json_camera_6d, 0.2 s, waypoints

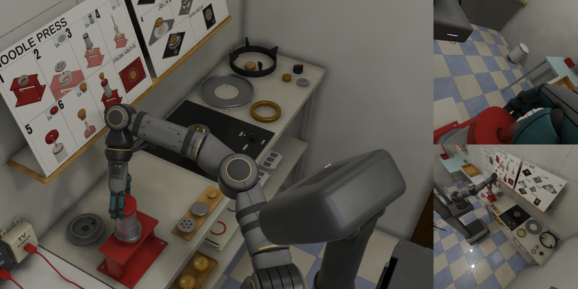R -230 145 1248, -1 74 68, -14 67 -73, 64, tips 12 1 104, 18 78 105, 3 78 105. Base. Camera 1186, 0 -73 -69
{"arm": {"position": [-0.230, 0.145, 1.248], "rotation": [0.990, 0.099, -0.099, -0.140, 0.670, -0.729], "gripper": 0.064, "thumb": [0.012, 0.001, 0.104], "index": [0.018, 0.078, 0.105], "middle": [0.003, 0.078, 0.105]}, "base": [0.000, 0.000, 0.000]}

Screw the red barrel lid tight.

{"arm": {"position": [-0.230, 0.145, 1.248], "rotation": [0.992, 0.084, -0.095, -0.127, 0.673, -0.729], "gripper": 0.059, "thumb": [0.012, 0.006, 0.104], "index": [0.018, 0.079, 0.105], "middle": [0.004, 0.078, 0.105]}, "base": [0.000, 0.000, 0.000]}
